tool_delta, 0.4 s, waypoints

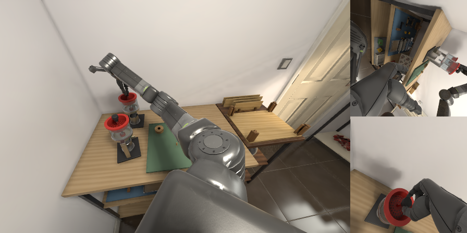R -305 356 653, 1 100 1, -5 -1 100, 13, tips 14 27 124, 15 64 126, 6 45 63, -10 42 57, -22 41 51. L -259 531 -6, 45 -41 79, 8 -86 -50, 96, tips 15 12 123, 21 -106 124, 4 -106 125, -13 -107 122, -28 -104 102. Base. Head -63 41. Camera 1481, 0 65 76, 100 0 0

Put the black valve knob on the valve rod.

R500498510500500549488t503528490i505473489r500501499l500500500 L500500499 B500500500
